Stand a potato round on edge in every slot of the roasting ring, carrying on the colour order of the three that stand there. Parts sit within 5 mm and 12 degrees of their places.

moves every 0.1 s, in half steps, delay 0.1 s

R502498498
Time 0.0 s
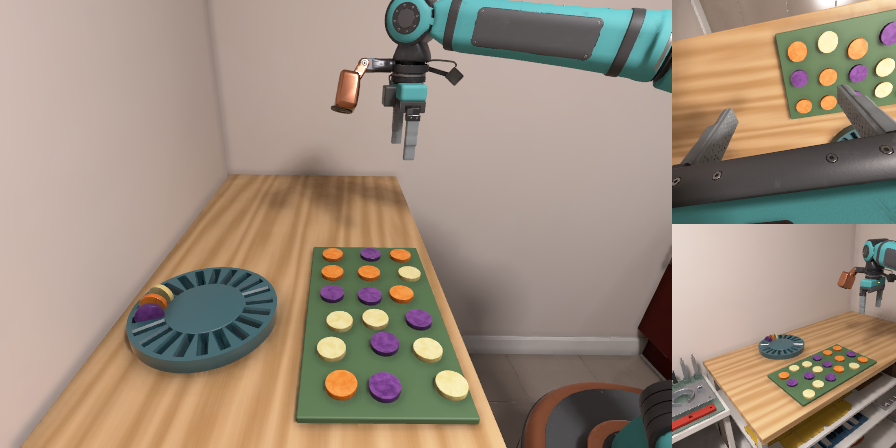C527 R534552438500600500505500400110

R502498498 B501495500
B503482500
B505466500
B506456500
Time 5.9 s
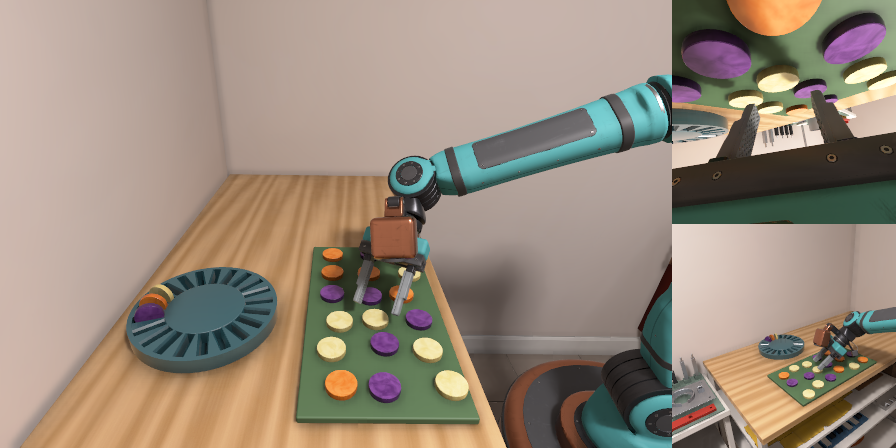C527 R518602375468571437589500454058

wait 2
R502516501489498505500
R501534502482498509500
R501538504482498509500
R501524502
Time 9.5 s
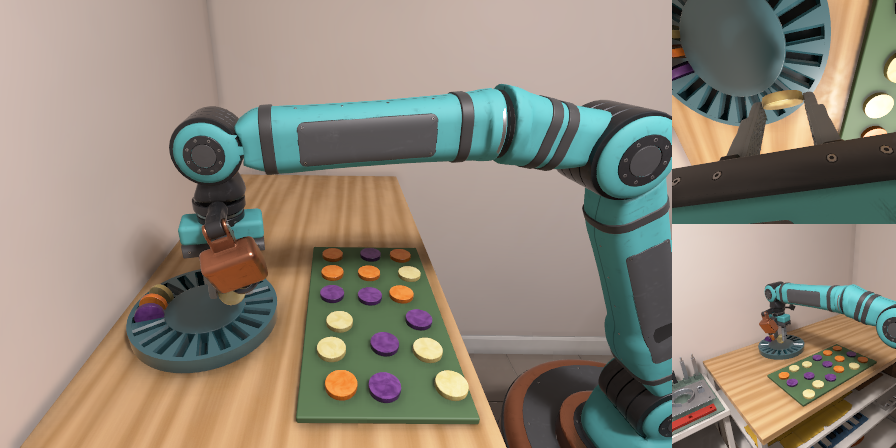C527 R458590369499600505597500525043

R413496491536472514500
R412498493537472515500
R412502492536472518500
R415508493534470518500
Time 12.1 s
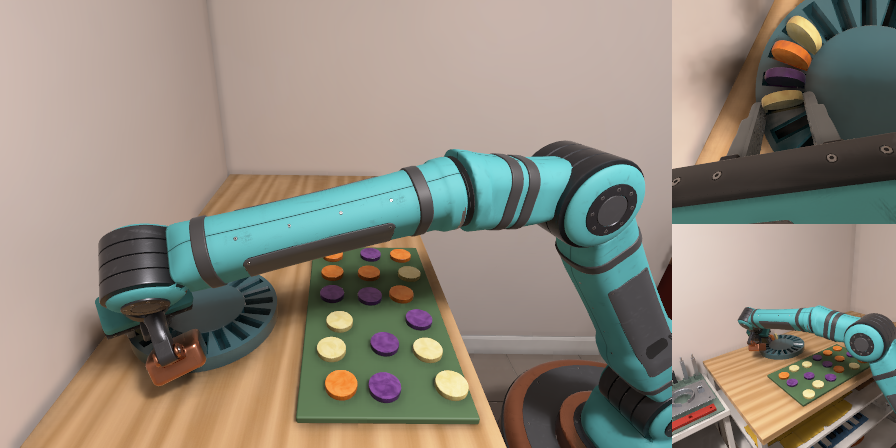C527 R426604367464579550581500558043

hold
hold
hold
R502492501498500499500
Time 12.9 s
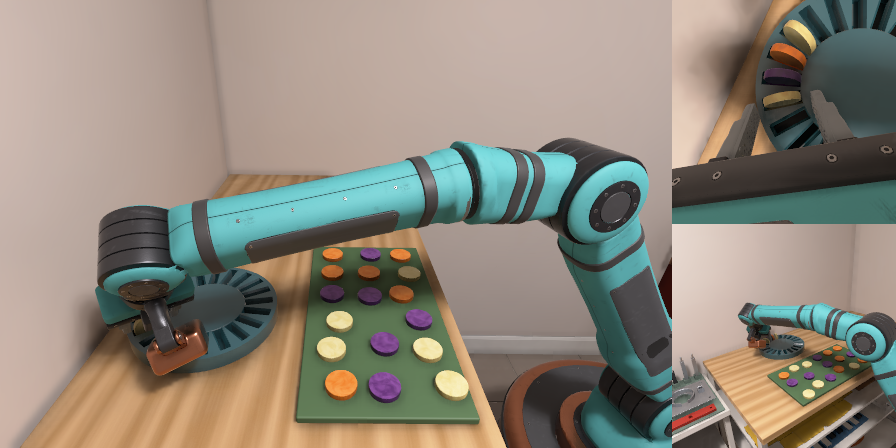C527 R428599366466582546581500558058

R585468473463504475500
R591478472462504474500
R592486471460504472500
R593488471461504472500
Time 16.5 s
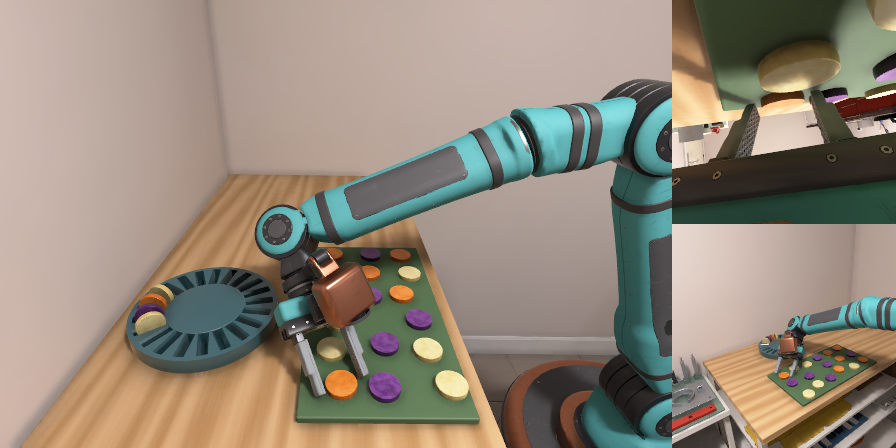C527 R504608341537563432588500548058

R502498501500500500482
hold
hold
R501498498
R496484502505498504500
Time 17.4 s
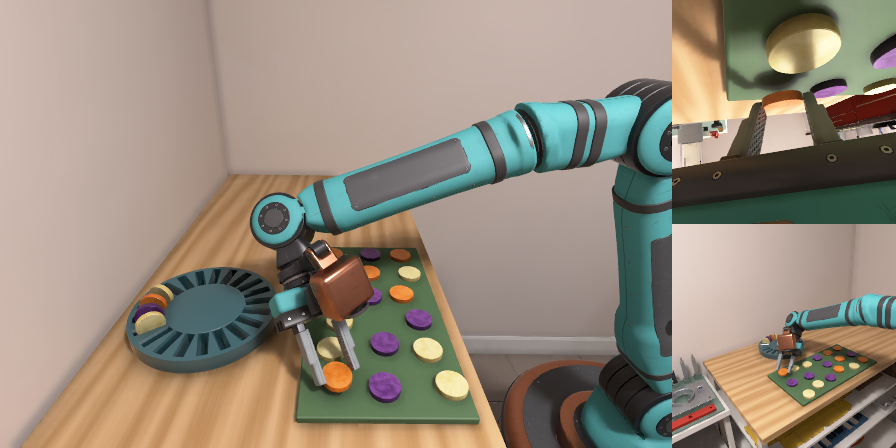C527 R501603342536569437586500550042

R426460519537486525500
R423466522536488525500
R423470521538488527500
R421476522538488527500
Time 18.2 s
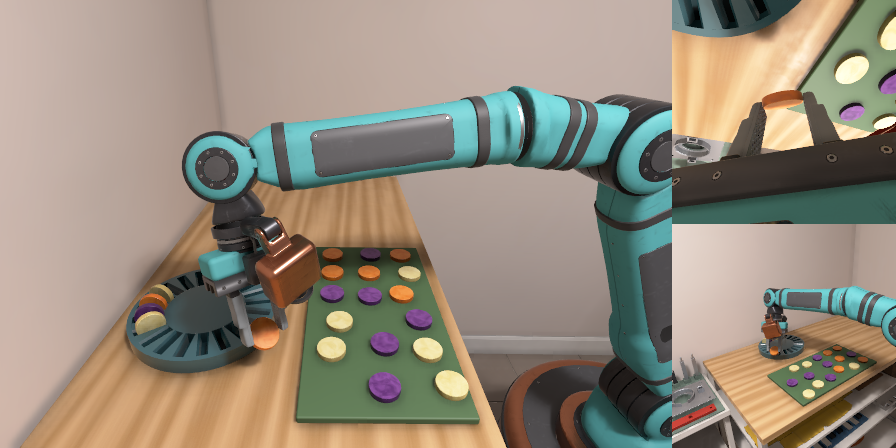C527 R475592349517596479577500563042

R418486524535488530500
R416490524533488532500
R417492526532486533500
R417494526532486533500
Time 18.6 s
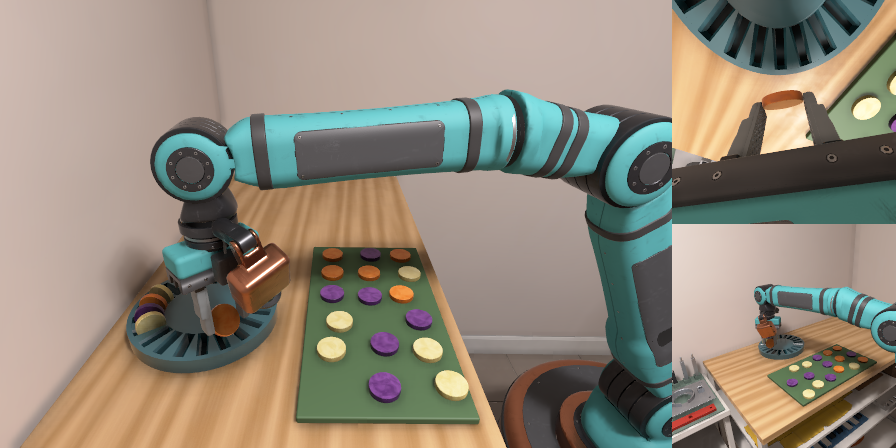C527 R460590353501600499573500569042

R417496526532486533500
R416498524530488535500
R417502526530488535500
R420512526529486536500
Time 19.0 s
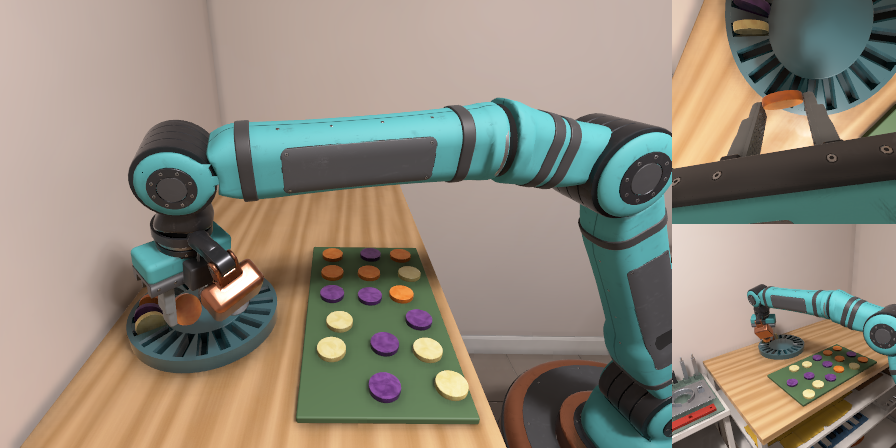C527 R446589358481597517567500574042

R426524523529486536500
R445526517522488529500
R470518510513494518500
hold
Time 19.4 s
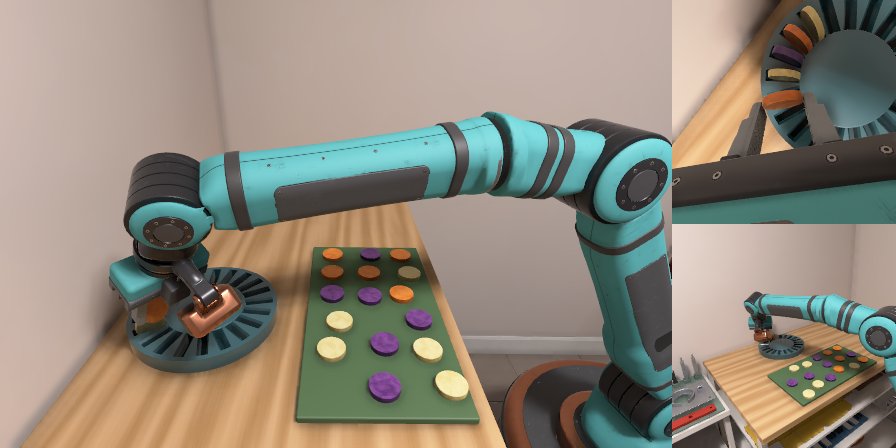C527 R432593361461587530561500579042

hold
hold
hold
hold
hold
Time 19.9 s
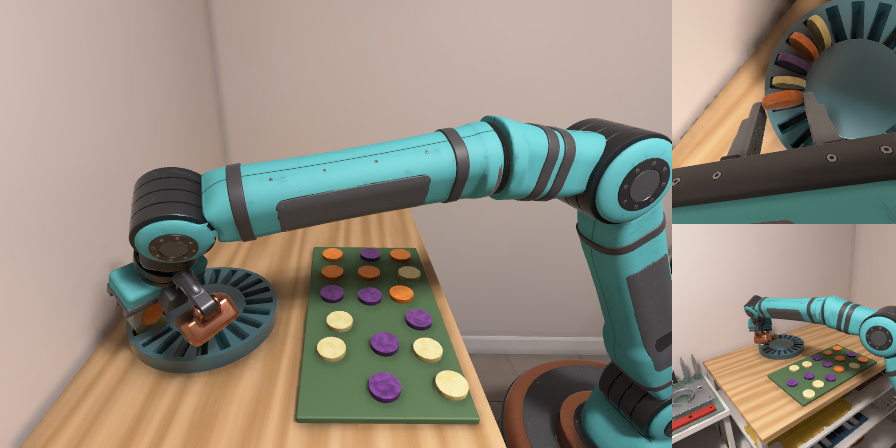C527 R431594362458585532560500580042

R503498503
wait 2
R499522504510500513500
R497546506517500522500
R500556503517498522500
R501544501
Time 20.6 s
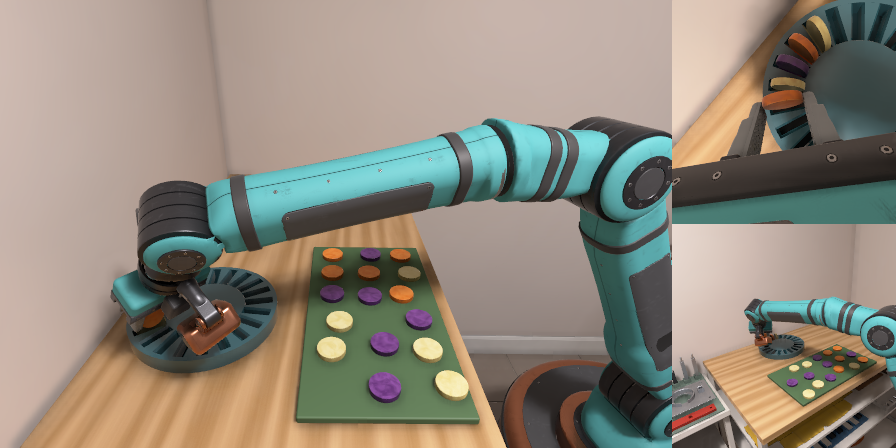C527 R431597363453581535560500580042

R501526501
R501512501500500500516
hold
hold
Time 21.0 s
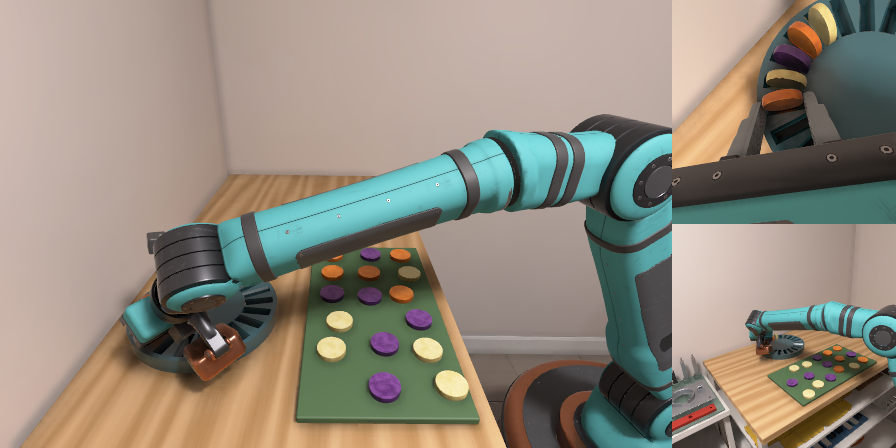C527 R431604363448576538560500580052

hold
R504492501
R515470498496500496500
R531444493491500489500
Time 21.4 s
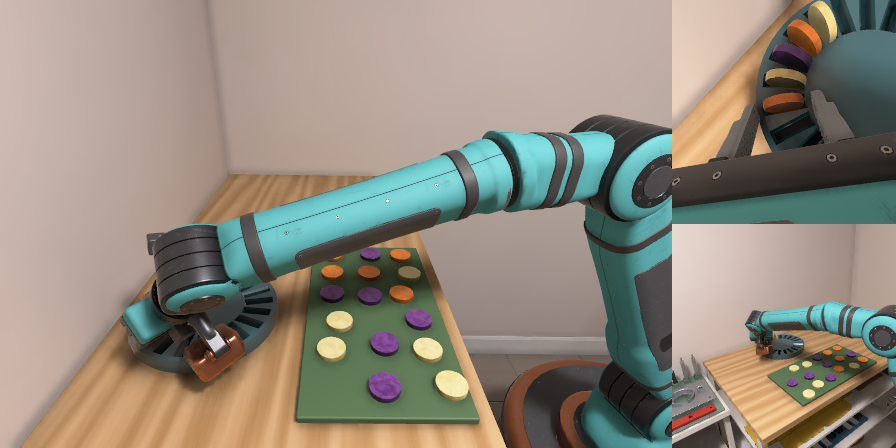C527 R431604363449577538560500580058

R558438488482498478500
R580448482478498468500
R596468478472498462500
R603480476472498460500
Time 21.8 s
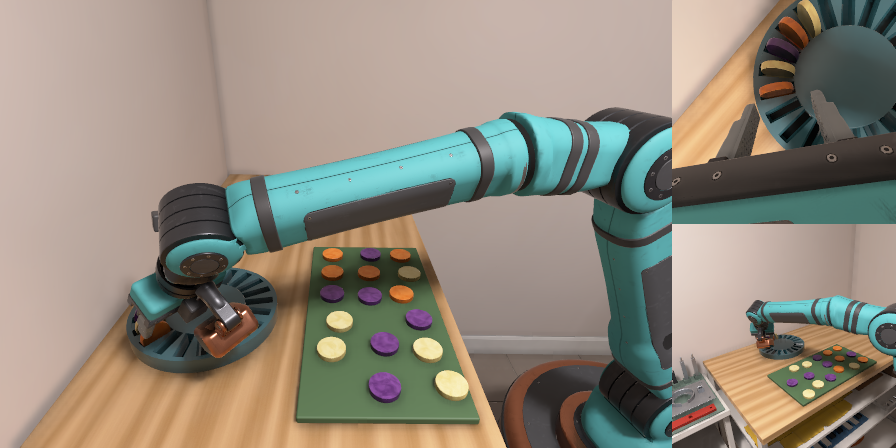C527 R439595361457585532559500580058

R605486476471498461500
R606490476472498461500
R606494475471498459500
R607496475471498459500
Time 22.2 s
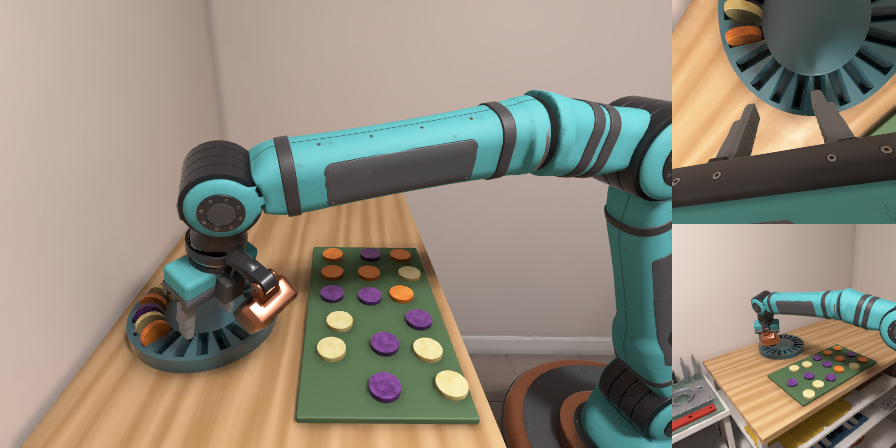C527 R456593357477596516558500581058

R606500476472498459500
R606498477471498459500
R605502477472498459500
R605504475471498459500
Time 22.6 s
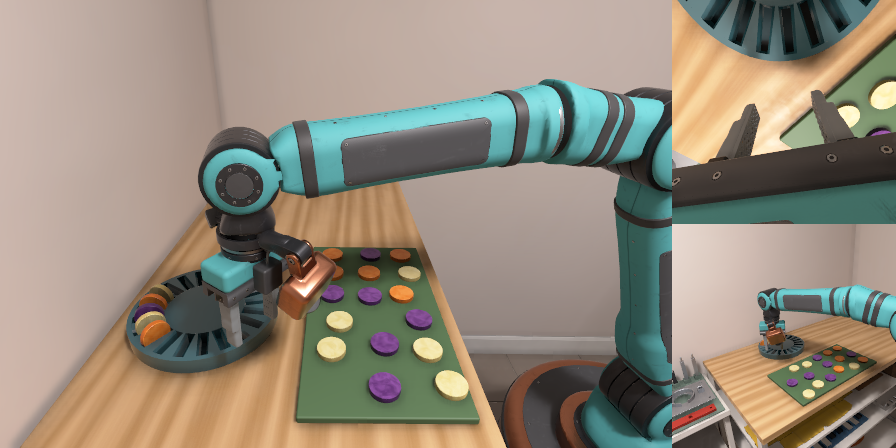C527 R474592352500600500557500582058

R604506476472498458500
R605506476472498459500
R603510478473498458500
R604512476472498458500
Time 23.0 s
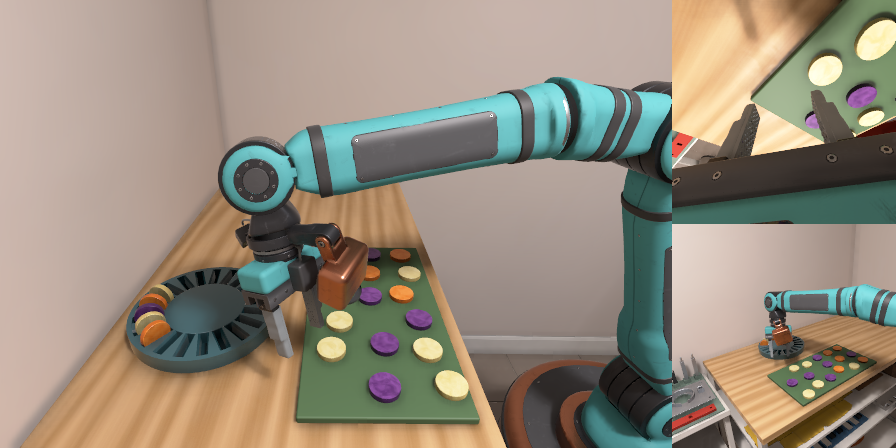C527 R492594348524596484556500583058

R604518478473498458500
R601522478472498458500
R592530480474498459500
R578536482477498464500
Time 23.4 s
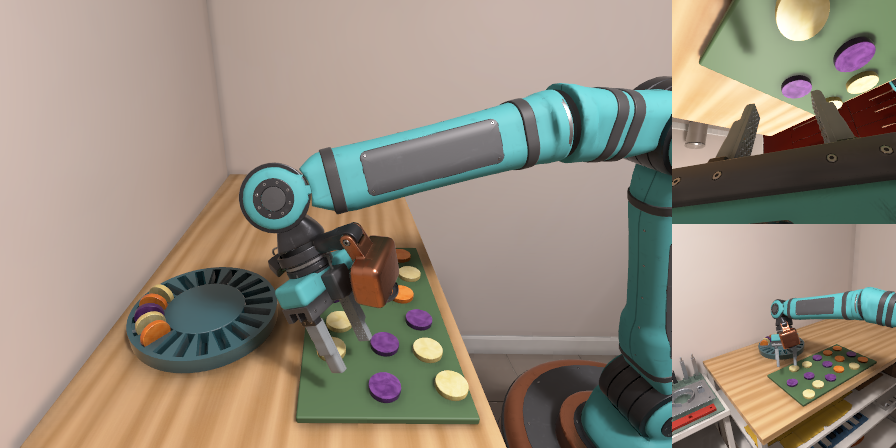C527 R509596344545584470555500583058

R550530489484498474500
R526516496
hold
hold
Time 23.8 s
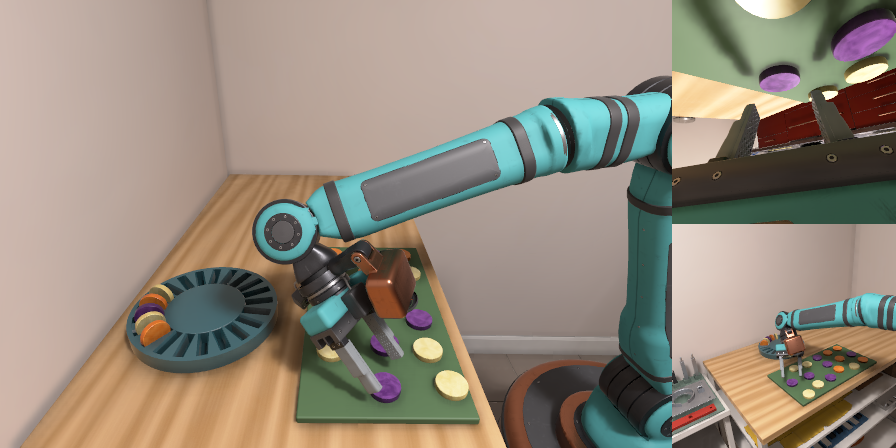C527 R519602341559571462554500584058

hold
R503518501494502490500
R502536499488502481500
R500540500488502481500
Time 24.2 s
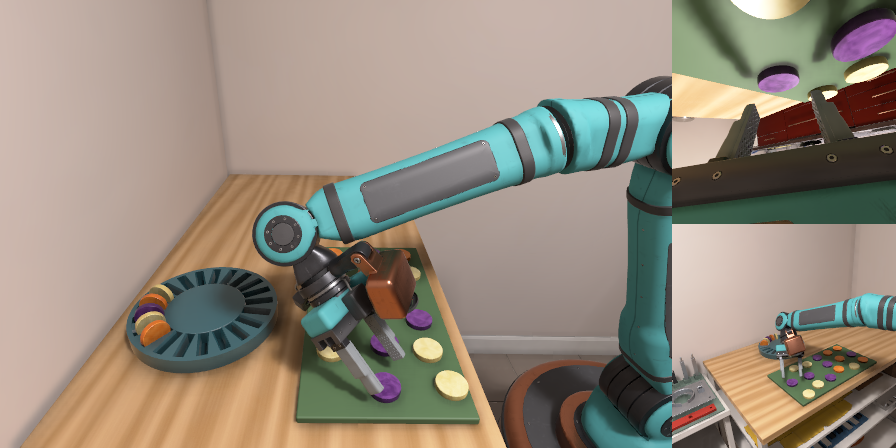C527 R519602341560570461555500584058

R500526500494500490500
hold
hold
R502498499500500500482
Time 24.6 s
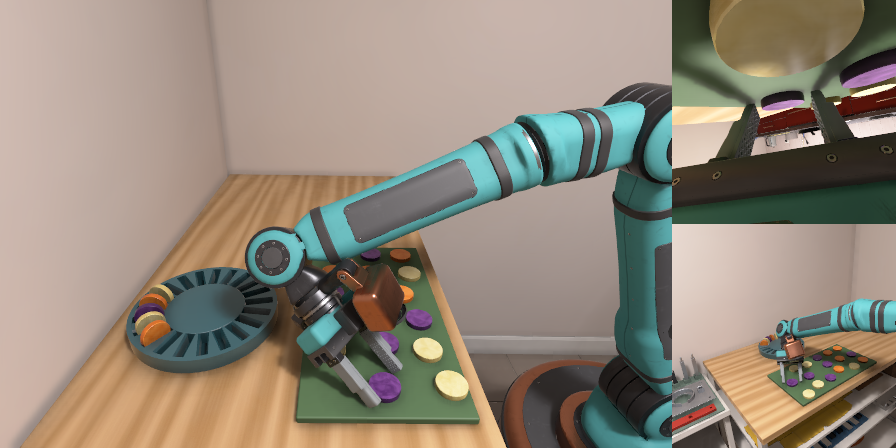C527 R519608341565563457555500583058

hold
hold
hold
R501494502501500502500
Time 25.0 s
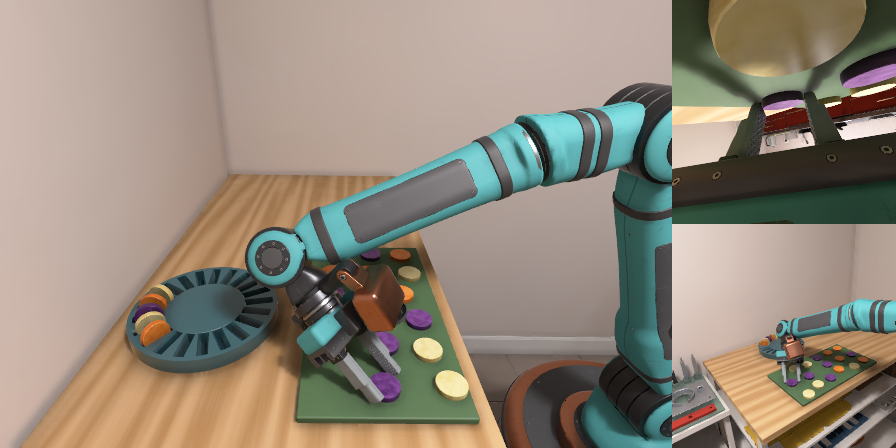C527 R519608341565563457555500583043

R489472504506498511496
R473448508512496521500
R450438510518494530500
R433446515522494535500
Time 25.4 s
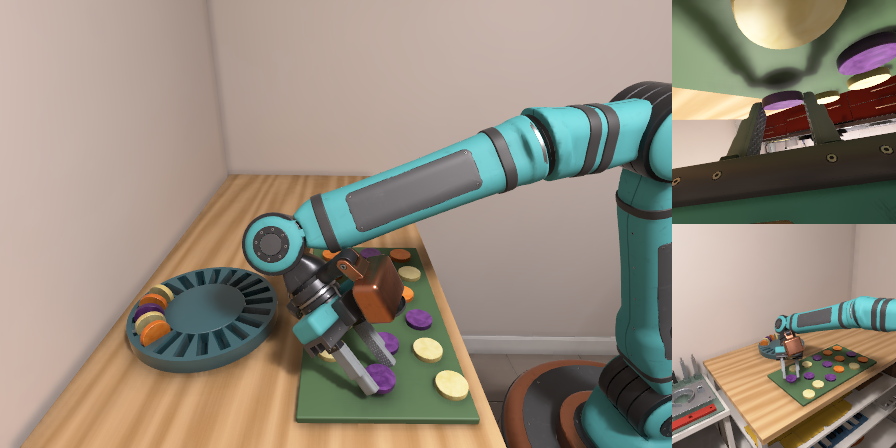C527 R516603342561569461554500584043

R419458518523492538500
R414464520524492540500
R412470521524492540500
R411474520522494541500
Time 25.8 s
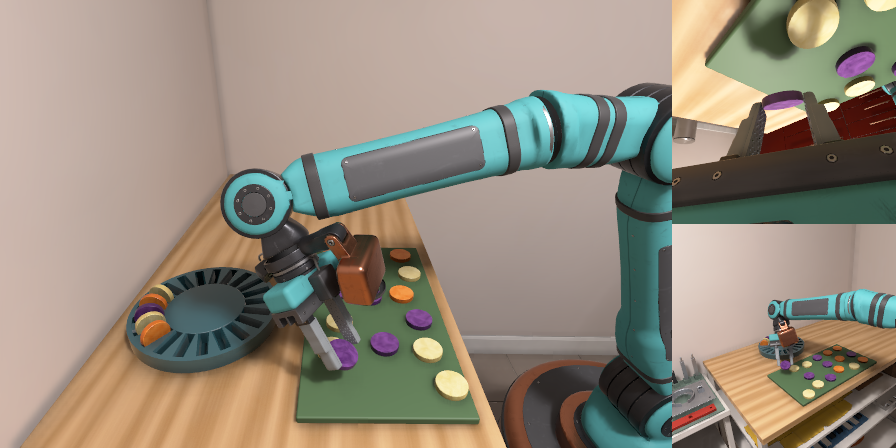C527 R502595345546585474550500587043

R409478521523494541500
R409480521521492541500
R408482523521492541500
R407486522520492542500
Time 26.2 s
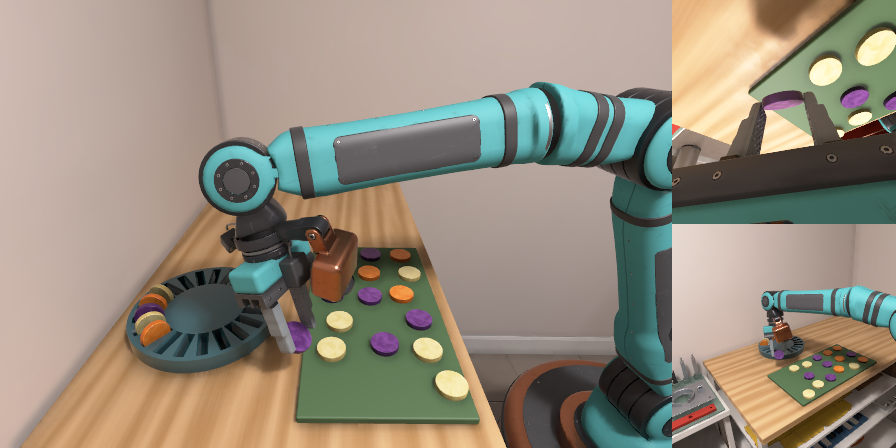C527 R486592348525596487546500589043

R407486522521492543500
R407488521521492543500
R407490522520492544500
R406492521520492544500
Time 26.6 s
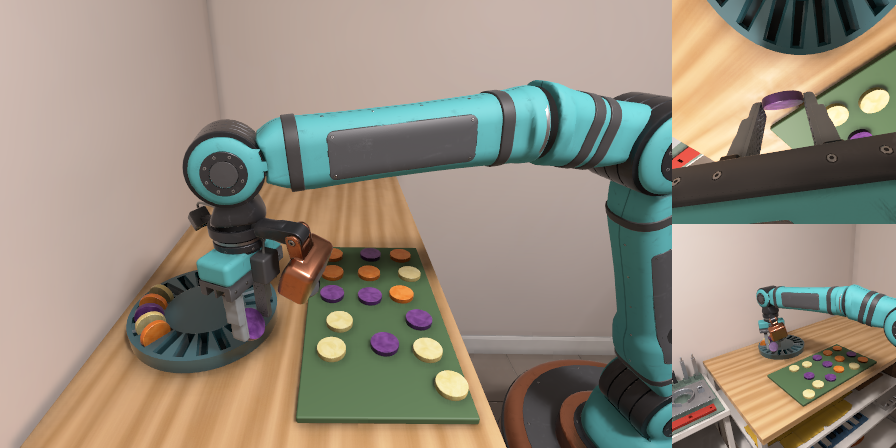C527 R470590352501600500542500591043

R405496522518492544500
R405498523519494544500
R405504524517494543500
R408508521517492543500
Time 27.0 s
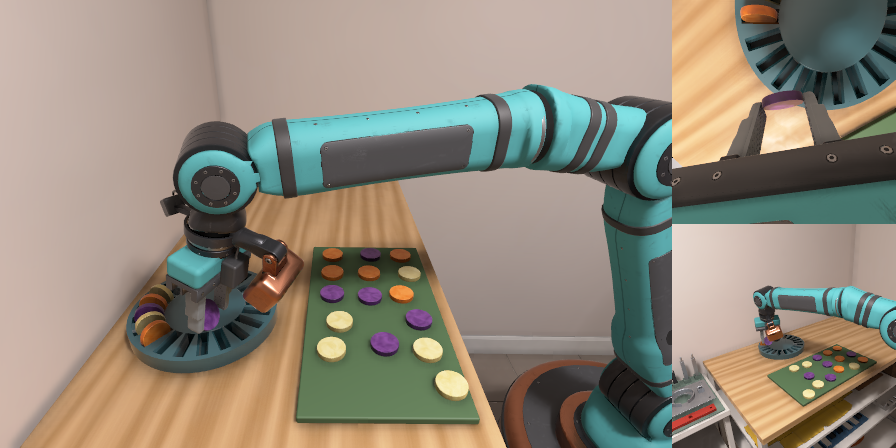C527 R453590356476597510539500592043

R416518521516492544500
R428526517514492540500
R453522514510496527500
R479512507505498513500
